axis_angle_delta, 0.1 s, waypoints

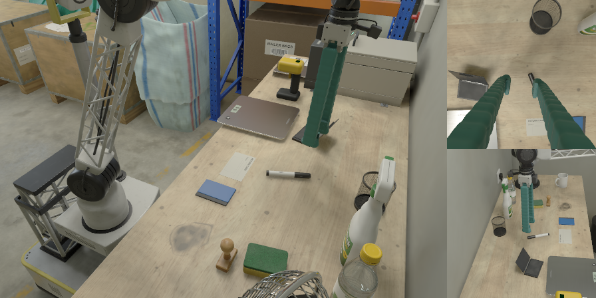R 808 208 149, -1 -2 -100, -16 -99 2, 58. Camera 889 -583 665, -34 71 -61, 90 43 0

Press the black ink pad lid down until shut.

position: 3.0 7.3 -1.1; rotation: 0.79 -0.07 -0.61 1.4
